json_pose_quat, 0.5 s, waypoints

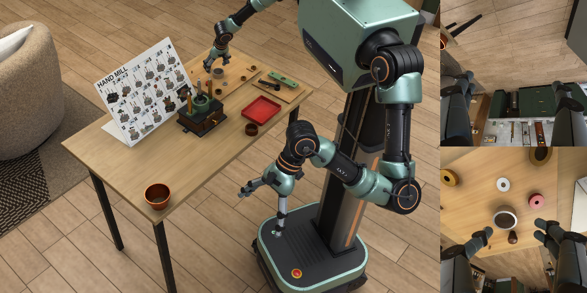R 206 -696 89, 6 -30 -95, 99 16 1, 69, tips 0 -44 145, 12 42 146, -12 42 147. L 469 332 411, 44 8 -89, -18 98 0, 126, tips 0 75 145, 12 -74 147, -12 -74 147. Base. Camera 798 935 1382, -24 -64 -73, -93 37 -2
{"right": {"position": [0.206, -0.696, 0.089], "rotation": [0.120, 0.643, 0.750, -0.098], "gripper": 0.069, "thumb": [0.000, -0.044, 0.145], "index": [0.012, 0.042, 0.146], "middle": [-0.012, 0.042, 0.147]}, "left": {"position": [0.469, 0.332, 0.411], "rotation": [0.230, -0.086, 0.969, 0.023], "gripper": 0.126, "thumb": [0.000, 0.075, 0.145], "index": [0.012, -0.074, 0.147], "middle": [-0.012, -0.074, 0.147]}, "base": [0.000, 0.000, 0.000]}

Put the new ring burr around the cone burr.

{"right": {"position": [0.186, -0.710, 0.074], "rotation": [0.118, 0.679, 0.715, -0.113], "middle": [-0.012, 0.043, 0.147]}}
